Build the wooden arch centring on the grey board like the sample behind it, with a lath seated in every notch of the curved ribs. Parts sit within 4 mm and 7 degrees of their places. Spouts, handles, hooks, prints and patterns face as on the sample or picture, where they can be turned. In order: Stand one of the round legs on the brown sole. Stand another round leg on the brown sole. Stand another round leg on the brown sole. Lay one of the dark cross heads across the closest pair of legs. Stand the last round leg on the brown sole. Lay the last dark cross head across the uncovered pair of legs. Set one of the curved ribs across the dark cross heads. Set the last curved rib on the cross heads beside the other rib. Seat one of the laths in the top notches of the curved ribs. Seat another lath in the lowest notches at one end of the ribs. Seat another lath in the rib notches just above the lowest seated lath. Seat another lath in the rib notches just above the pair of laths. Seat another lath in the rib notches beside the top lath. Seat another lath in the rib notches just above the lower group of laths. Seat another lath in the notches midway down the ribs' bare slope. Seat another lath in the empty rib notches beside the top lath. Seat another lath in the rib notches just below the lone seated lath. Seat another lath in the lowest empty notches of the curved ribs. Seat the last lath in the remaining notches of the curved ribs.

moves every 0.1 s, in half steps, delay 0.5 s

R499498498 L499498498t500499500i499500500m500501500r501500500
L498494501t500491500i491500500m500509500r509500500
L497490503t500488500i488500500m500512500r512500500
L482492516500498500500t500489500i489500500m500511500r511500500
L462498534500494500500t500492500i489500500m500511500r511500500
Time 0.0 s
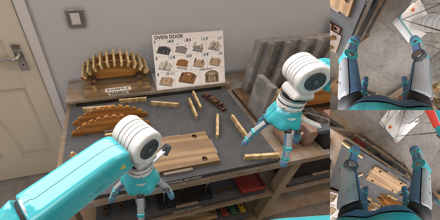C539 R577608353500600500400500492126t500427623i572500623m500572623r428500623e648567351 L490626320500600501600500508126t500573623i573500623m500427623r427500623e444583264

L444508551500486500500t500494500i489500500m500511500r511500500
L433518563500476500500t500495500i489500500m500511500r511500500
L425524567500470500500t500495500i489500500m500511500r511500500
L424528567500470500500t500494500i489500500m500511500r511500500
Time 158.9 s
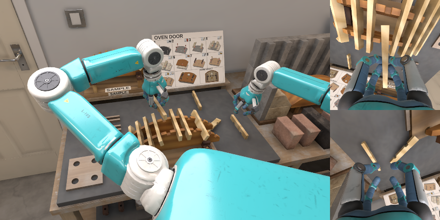C539 R589647433486597520438476574037t500475623i525500623m500525623r475500623e635591361 L498623409512599510464514408013t500514621i512500621m500488622r484500622e431580366

R512526507 L501506498500500500500t499473480i465498469m498536467r539498463
R505514503 Lt499473480i465498469m497536468r538498465
R500504500500500500500 Lt499473480i465498469m497536468r538498465
Lt499474480i465498469m497536468r538498465
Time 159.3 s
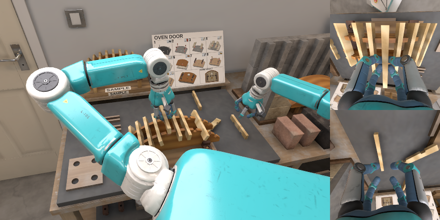C539 R595654437491597523421479558037t500475623i525500623m500525623r475500623e634596362 L504626398514599505449511415013t500514621i512500621m500488622r484500622e431580365

Lt499474480i465498469m497536468r538498464
Lt499474480i465498469m497536468r538498464
Lt499474480i465498469m497536468r538498465
Lt499474480i465498469m497536468r538498465
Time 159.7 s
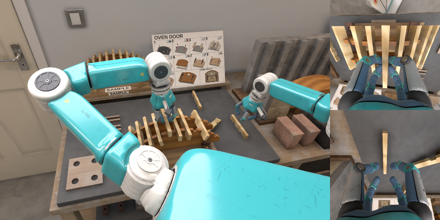C539 R598661439494597524415483549037t500475623i525500623m500525623r475500623e633600362 L505629397514599504449511415013t500514621i512500621m500488622r485500622e431581366

Lt499474480i465498470m497536468r538498465
Li466498470m497536468r538498465
Li466498470m497536468r538498465
L498500499501500498500i466497470m497536468r538498465
L498502499503500495500t499474481i466497470m497536468r538498465
L499506498504498493500t499474481i466497470m497536468r538498465
L502510499504498491500t499474481i466497470m497536468r538498465
L500514500502498491500t499474480i466497470m497536468r538497464
L500516500502498493500t499474480i466497470m497536468r538497464
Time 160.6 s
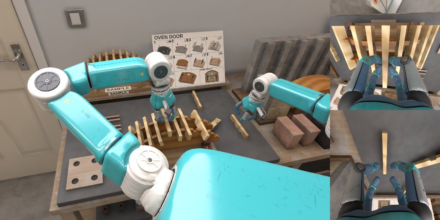C539 R598661439494597524415483549037t500475623i525500623m500525623r475500623e632600362 L505629397514599504449511415013t500514621i512500621m500488622r485500622e431581366

L501516498t499474480i466497470m497536468r538497464
L501516498t499474481i466497471m497536468r538497465
L502516499t499474481i466497471m497536468r538497465
L502514499t499474481i466497471m497536468r538497465
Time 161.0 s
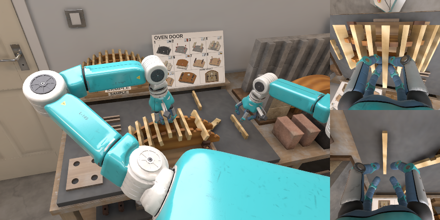C539 R598660439494597524415483549037t500475623i525500623m500525623r475500623e632600362 L505631397520598507450516415013t500514621i512500621m500488622r485500622e429581363

L501512498t499474481i466497471m497536468r538497465
L501508498t499480487i472498480m498529478r531498476
L499500498t500493496i489499494m499511494r512499493
Lt500501500i501500500m500499500r499500500
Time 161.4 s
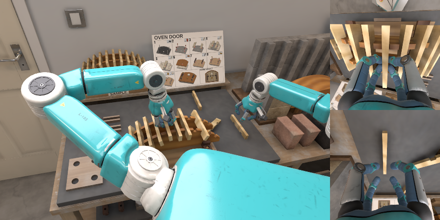C539 R598660439494597524415483549037t500475623i525500623m500525623r475500623e632600362 L505635398522597508451518415013t500514621i512500621m500488622r485500622e428582362

L498500499t500502500i502500500m500498500r498500500
Lt500503500i503500500m500497500r497500500
Lt500503500i503500500m500497500r496500500
L499498498t500503500i503500500m500497500r496500500
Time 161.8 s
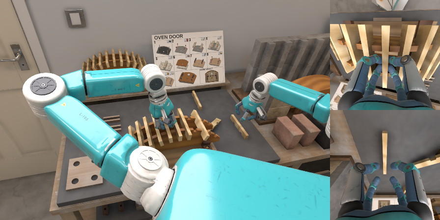C539 R598660439494597524415483549037t500475623i525500623m500525623r475500623e632600362 L506637398522597508451518415014t500514621i512500621m500487622r485500622e428583363

Lr495500501
Lt500499500i501500500
hold
Lr496500501
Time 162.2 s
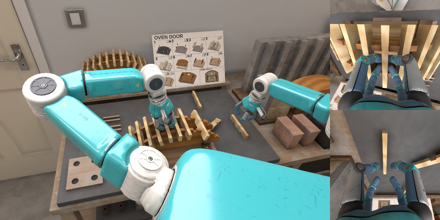C539 R598661439494597524415483549037t500475623i525500623m500525623r475500623e632600362 L505638398522597508451518415021t500518622i516500622m500484623r483500622e428583363

hold
R501494496
R502490491498500499500 Lm500501500
R505488482491500498500 L498492499
R507486473484500496500 L497482497
